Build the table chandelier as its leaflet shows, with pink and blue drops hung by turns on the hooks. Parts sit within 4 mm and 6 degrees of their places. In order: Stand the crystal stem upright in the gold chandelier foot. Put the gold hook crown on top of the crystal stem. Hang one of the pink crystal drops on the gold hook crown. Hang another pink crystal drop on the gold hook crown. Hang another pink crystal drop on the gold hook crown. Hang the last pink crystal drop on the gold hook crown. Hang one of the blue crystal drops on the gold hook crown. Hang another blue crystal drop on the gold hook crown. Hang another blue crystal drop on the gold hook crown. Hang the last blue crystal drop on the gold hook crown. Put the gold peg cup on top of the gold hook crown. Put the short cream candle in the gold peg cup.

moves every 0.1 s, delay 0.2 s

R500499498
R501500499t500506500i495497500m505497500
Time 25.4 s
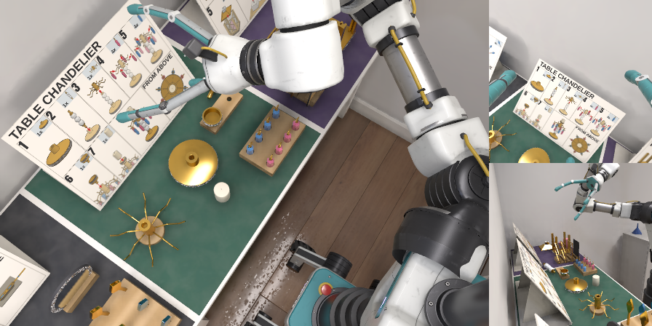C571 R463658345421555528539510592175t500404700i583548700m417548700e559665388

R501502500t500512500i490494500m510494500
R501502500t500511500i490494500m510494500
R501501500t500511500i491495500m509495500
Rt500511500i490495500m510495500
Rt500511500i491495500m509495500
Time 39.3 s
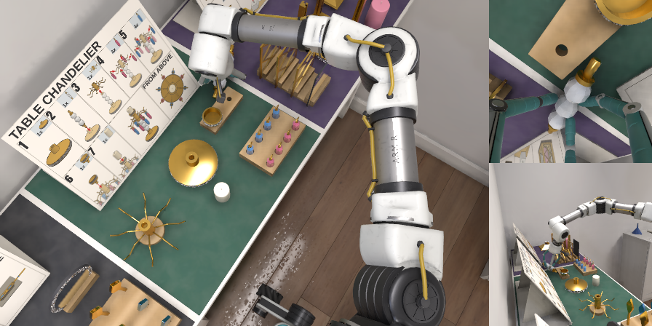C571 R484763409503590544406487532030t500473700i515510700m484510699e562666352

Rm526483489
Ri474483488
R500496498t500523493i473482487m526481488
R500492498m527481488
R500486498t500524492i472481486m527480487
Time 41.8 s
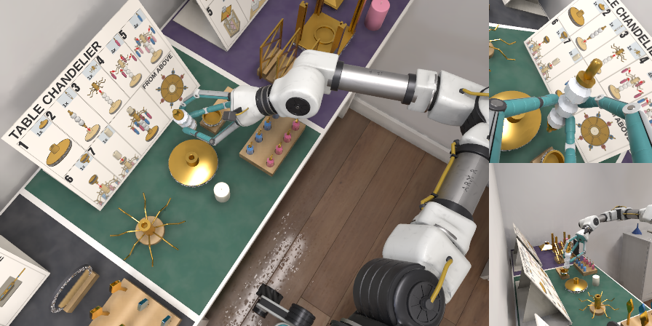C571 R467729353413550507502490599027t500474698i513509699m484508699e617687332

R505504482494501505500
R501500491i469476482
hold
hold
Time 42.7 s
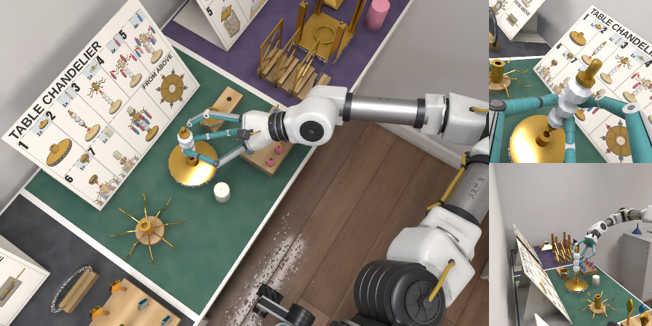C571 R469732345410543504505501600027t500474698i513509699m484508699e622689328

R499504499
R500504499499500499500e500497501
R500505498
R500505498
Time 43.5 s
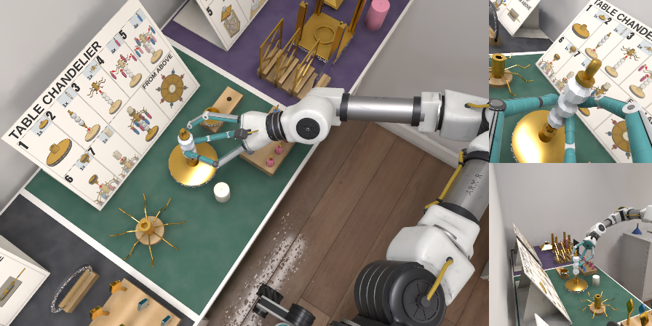C571 R469736345411545503504503600027t500474699i513509699m484508699e620687330

R500505498
R500504498
R500504497
R500504497
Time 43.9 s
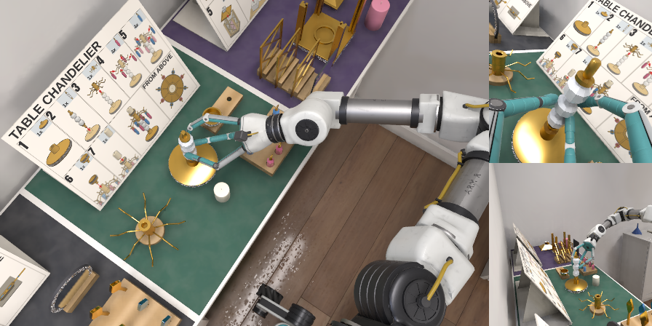C571 R469739345411545502504503600027t500473699i514508699m485508699e620688330

R500504497
hold
hold
R501499498
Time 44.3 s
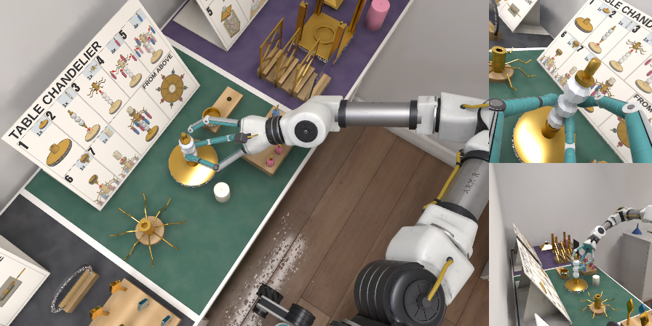C571 R468741345411545503504503600027t500473699i514508699m485508699e619688331

Rm531476483
hold
Rt500526492i475480487m525480488
Rt500510497i490492496m510492496
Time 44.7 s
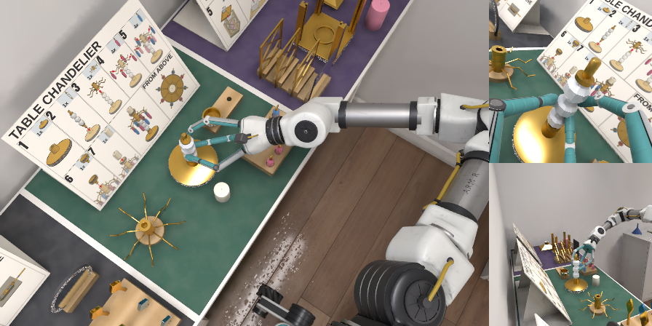C571 R469741345411545503505503600028t500473699i515508699m485508699e619688331

R500498497t500499500i501500500m500501500
Rt500499500i501501500m499501500
Rt500499500i501501500m498501500
Rt500498500i501500500m498500500
Rt500495500i504502500m495502500
Rt500494500i512507500m490506500
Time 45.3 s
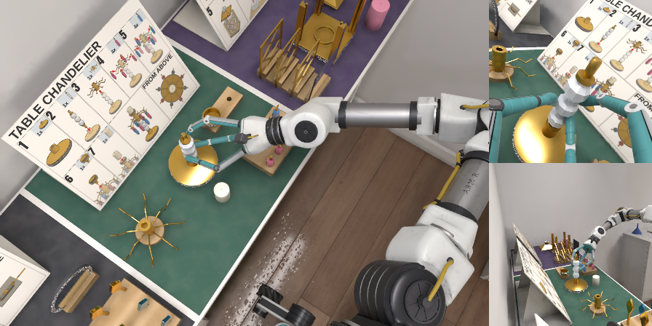C571 R469741345411545503505503600034t500470699i517510699m483509699e619688331

Ri511506500
Rt500500501i506503500m494504500
R502497498t500502501
R507495499t500503500
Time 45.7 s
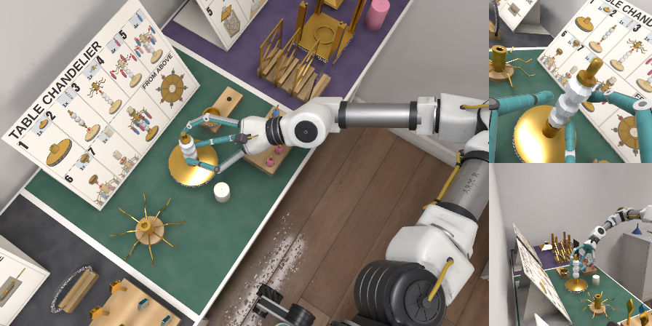C571 R469741345411545502504503600053t500465699i528516699m473515699e619688331

R514491500t500502500
R523488500
R529482499501499499500t500503500i497498500m503499500
R529471495504494497500t500505499i494497499m506497499
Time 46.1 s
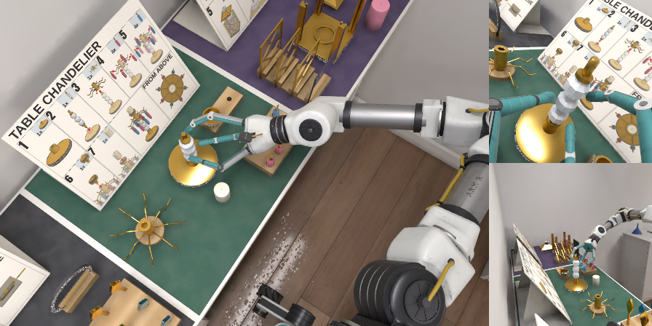C571 R473739346411545503505503600052t500468699i528516699m472516699e624690326

R522462488507487494500t500501500i500500501m500501500
R505460478510480490500t500501500i498499500m501499500
R489465469512476486500t500511497i486492496m513492497
R475478464515475483500t500501500i499499500m501499501
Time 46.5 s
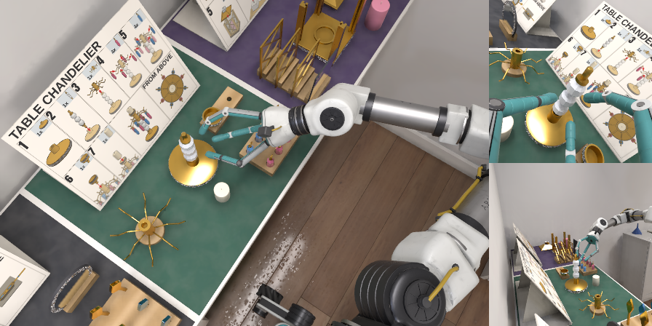C571 R481728342414551495491496600046t500471699i525515700m474515699e629690321

R469491464518476481500
R468500466520478480500
R469505468522479480500
R469507468524480480500i501501500
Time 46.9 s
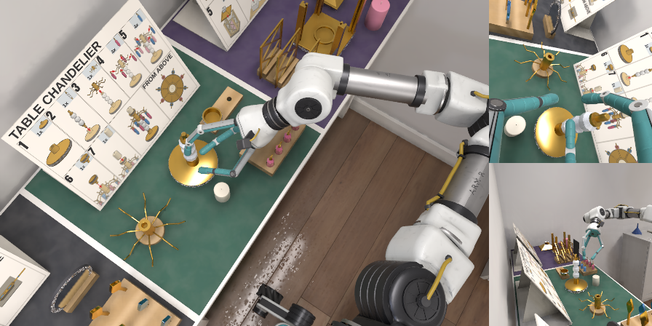C571 R471726328434573484457480588043t500472699i524514700m476514700e611681337

R468509467526480481500
R466512463529479483500
R463515458529478486500
R459519452528478490500
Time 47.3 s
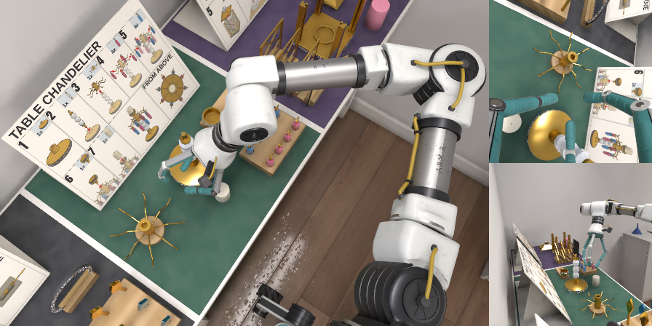C571 R461731317456590497430468564044t500472699i525514700m476514700e580669350

R458521450525480494500
R465522457518484496500
R475518469511490498500
R487511483505495500500
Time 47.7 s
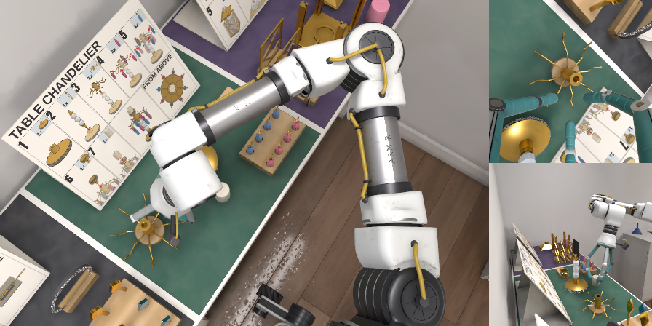C571 R448738303462592512416461538044t500472699i525514700m476514700e544661350

hold
hold
hold
hold
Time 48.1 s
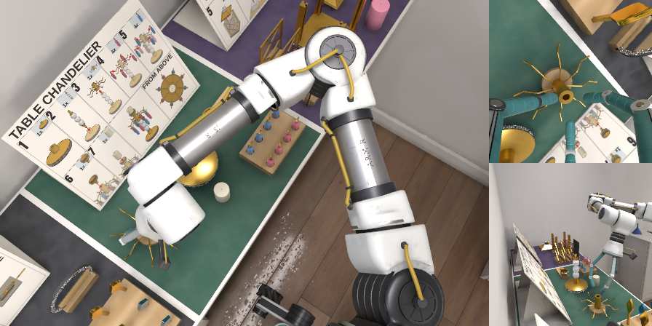C571 R445741300462591514415459532044t500472699i525514700m476514700e537661348

hold
hold
R500499499
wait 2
R500510499e498485496
R498520499e496489497
R497526500e494500498
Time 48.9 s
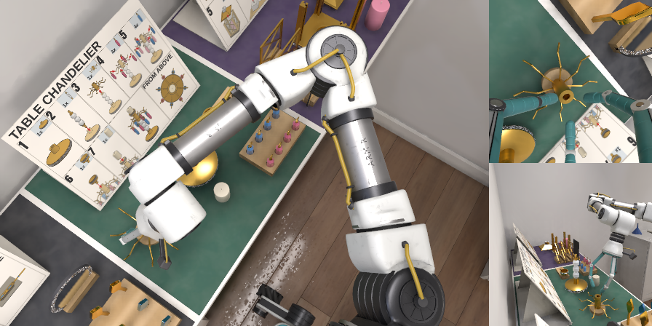C571 R445742300462591514415459532044t500472699i525514700m476514700e537659348

R497527500t500502500i498499500m503499500e495510501
R498521500t500504500i496497500m505498500e497510501
R500514499t500504500i496497500m505497500e499508501
R500506499t500504500i496498500m504497500
